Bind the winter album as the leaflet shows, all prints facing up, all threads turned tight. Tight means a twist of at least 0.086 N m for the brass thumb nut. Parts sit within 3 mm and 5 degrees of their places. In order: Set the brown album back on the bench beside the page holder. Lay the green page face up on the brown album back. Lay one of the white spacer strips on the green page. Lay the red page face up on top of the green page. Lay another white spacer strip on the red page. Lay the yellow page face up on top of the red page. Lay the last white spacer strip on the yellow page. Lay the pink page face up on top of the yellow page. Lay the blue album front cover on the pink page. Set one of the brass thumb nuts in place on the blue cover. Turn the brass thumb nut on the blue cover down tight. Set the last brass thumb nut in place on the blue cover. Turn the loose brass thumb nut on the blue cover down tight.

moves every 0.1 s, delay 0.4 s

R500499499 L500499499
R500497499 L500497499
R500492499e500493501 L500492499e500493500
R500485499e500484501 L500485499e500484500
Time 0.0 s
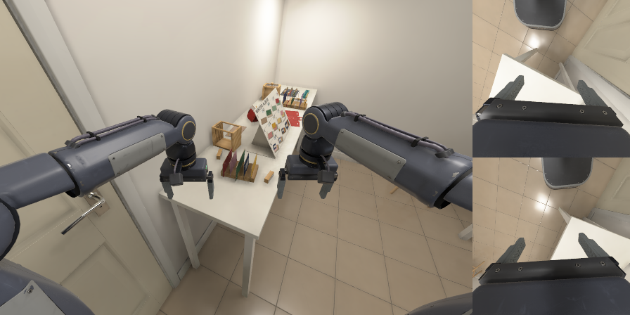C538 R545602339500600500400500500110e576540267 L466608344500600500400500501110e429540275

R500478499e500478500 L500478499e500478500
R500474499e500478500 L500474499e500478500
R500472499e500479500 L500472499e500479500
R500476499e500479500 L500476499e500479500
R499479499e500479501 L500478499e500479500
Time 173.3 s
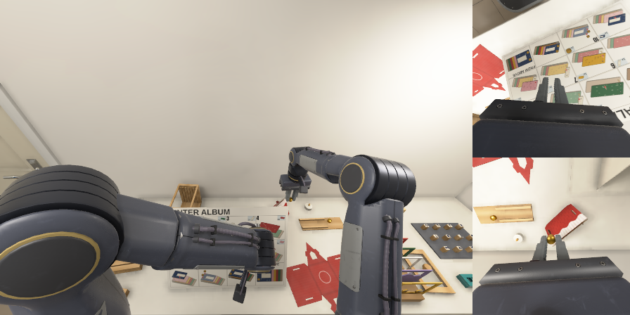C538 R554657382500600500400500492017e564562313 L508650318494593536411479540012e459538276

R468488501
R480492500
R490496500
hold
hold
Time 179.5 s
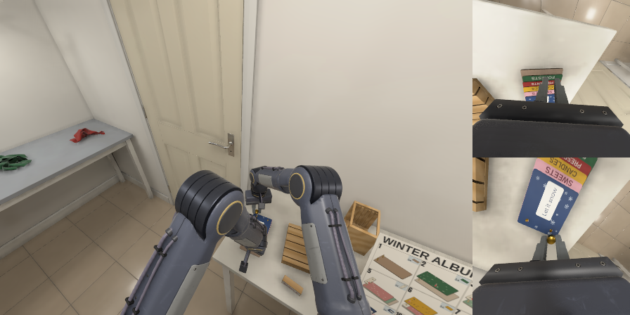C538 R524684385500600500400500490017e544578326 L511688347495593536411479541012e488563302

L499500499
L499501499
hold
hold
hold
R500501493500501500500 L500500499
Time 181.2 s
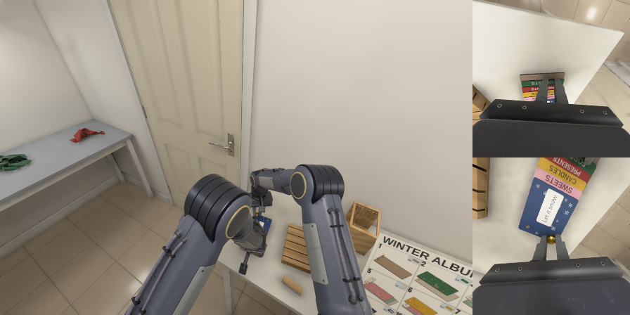C538 R524685382500600500400500492017e544576325 L511692348495593536411479541011e492566302

R500505499
R500505499
hold
R500499499
hold
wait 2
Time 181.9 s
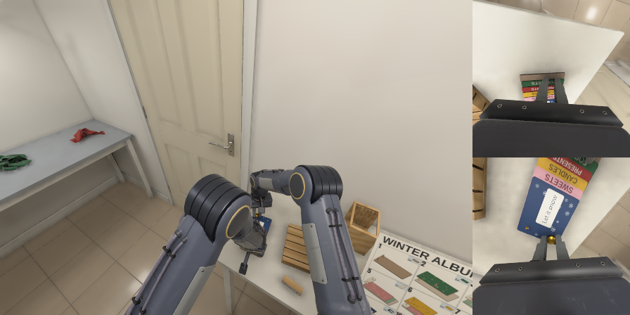C538 R524687382500600500400500492017e544577325 L511692348495593536411479541011e492566302

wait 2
R500499499500522500500
R500499499500544500500
R499499499500553500500 L499502499
R499499499500554500500 L499501499
R499499499500554500500
R499499499500554500500
R499499499500555500500
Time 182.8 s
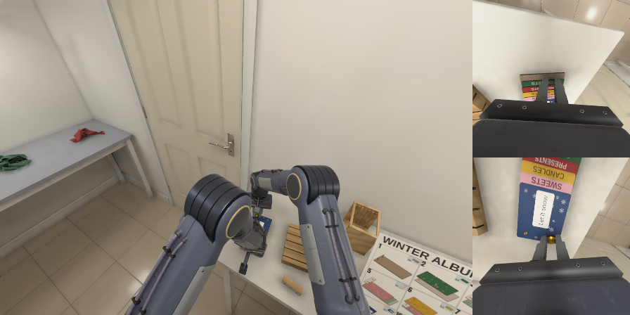C538 R524687382500600500401500513017e541577325 L511692348495593536411479541011e492566302

R500499499500555500510
R500499499500555500509
R500499499500550500500
R500499499500532500500
R500499499500512500500
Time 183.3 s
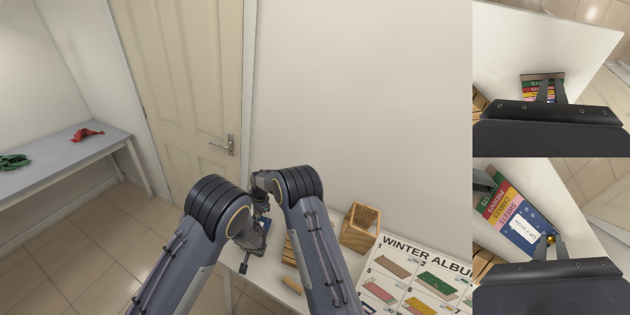C538 R524687382500600500466500594017e532577323 L511692348495593536411479541012e492566302

hold
R500500499500500499500
hold
hold
hold
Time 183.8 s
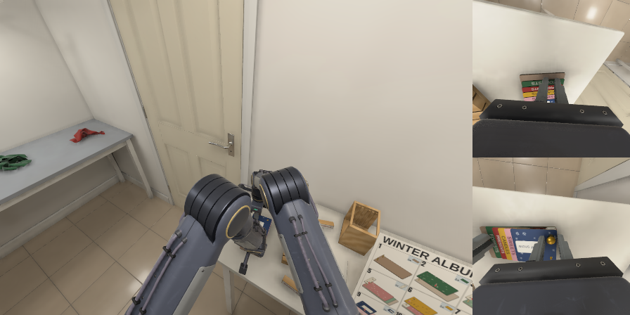C538 R524687382499600500534500594026e526577322 L511692348495593536411480541012e492566302

R499499499500477500500
R499499499500454500500
R500499500500444500500
R500499500500444500500
R500499500500444500500
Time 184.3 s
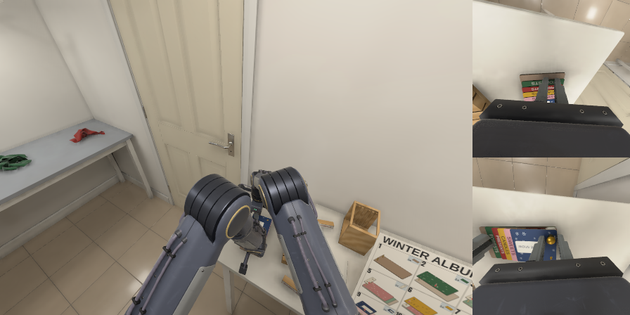C538 R524687382500600500534500594026e525578322 L511692348495593536411480541012e492566302

R500499499500444500500
R499499499500444500500
R499499499500443500500
R500499499500444500500
R500499499500443500500
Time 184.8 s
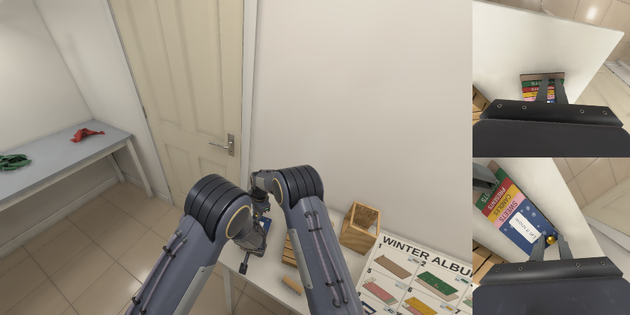C538 R524687382500600500443500582026e534577323 L511692348495593536411480541012e492566302

R499500499500444500500
R499500499500444500500
R499499499500443500500
R500499499500443500500
R500499499500444500500
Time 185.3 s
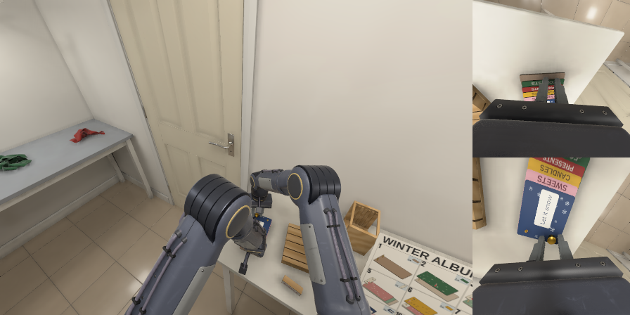C538 R524687382500600500400500493026e544577325 L511692348495593536411480541012e492566302

R500500498500443500500
R499500499500443500500
R499499499500443500500
R500499499501444500500
R500500499501444500474
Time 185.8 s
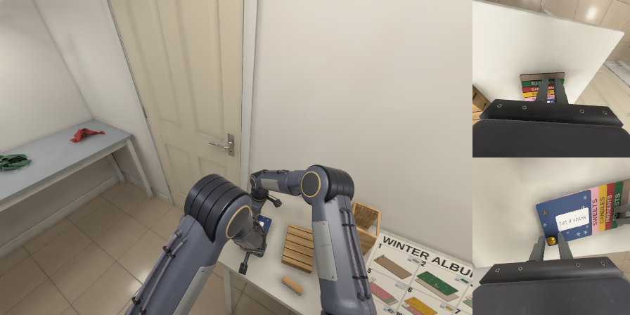C538 R524687382500600500445500417026e553580327 L511692348495593536411480541012e492566302

R499500499500444500500
R499499499500452500500
R500499499500489500500
R500499499500531500500
R500499499500552500500
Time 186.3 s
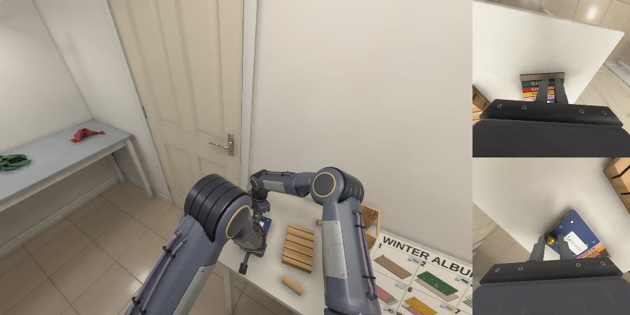C538 R524687382500600500554500416026e560584328 L511692348495593536411479541012e492566302

R499499499500556500500
R499499499500557499500
R499499499500557499500
R499499499500557500500
R499499499500557500500
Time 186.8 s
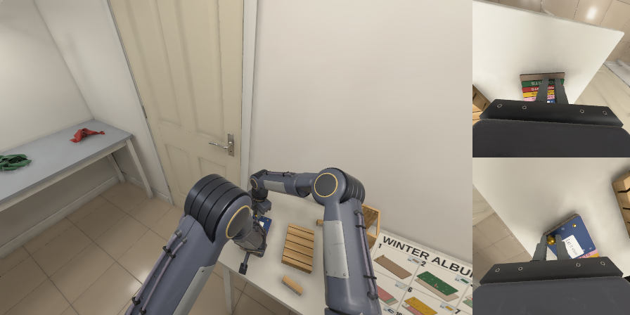C538 R524687382499600500552500414017e560584328 L511692348495593536411479541012e492566302

R499499499500556500500
R500499499500556500500
R500499500500556500500
R500499500500557500500
R500499500500556500500
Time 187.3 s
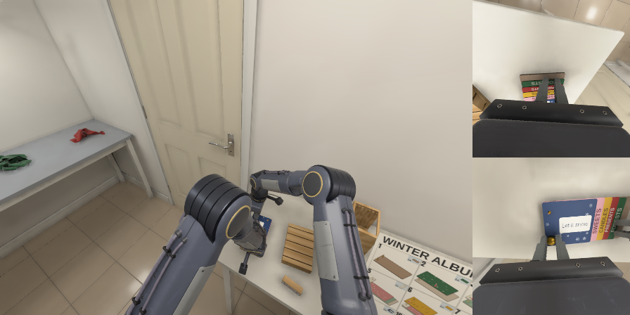C538 R524687382500600500461500408017e552580327 L511692348495593536411479541012e492566302

R500499500500556500500
R500499500500557500500
R500499500500557500500
R500499499500557500500
R500499499500557499500
